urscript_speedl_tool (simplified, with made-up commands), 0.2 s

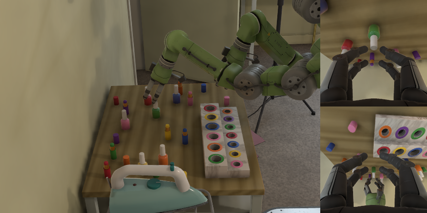R 190 807 1496, -43 91 -1, 4 0 -100, 24, tips 18 -20 147, 18 20 147, -18 20 147, -18 -20 147. L -80 850 1493, -42 90 9, -21 0 -98, 24, tips 18 20 147, 18 -20 147, -18 -20 147, -18 20 147. Base. Camera 946, -3 52 86, 100 5 0

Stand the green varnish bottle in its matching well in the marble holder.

right: speedl(in_tool([0.000, 0.000, 0.000, 0.00, 0.00, 0.00]), a=5)
right: rq_move(205)
right: set_thumb([0.000, 0.000, 0.000])
right: set_index([0.000, 0.000, 0.000])
right: set_middle([0.000, 0.000, 0.000])
right: set_ring([0.000, 0.000, 0.000])
left: speedl(in_tool([0.020, 0.002, 0.040, -0.01, 0.01, 0.00]), a=5)
left: rq_move(205)
left: set_thumb([0.000, 0.000, 0.000])
left: set_index([0.000, 0.000, 0.000])
left: set_middle([0.000, 0.000, 0.000])
left: set_ring([0.000, 0.000, 0.000])
set_base([0.000, 0.000, 0.00])
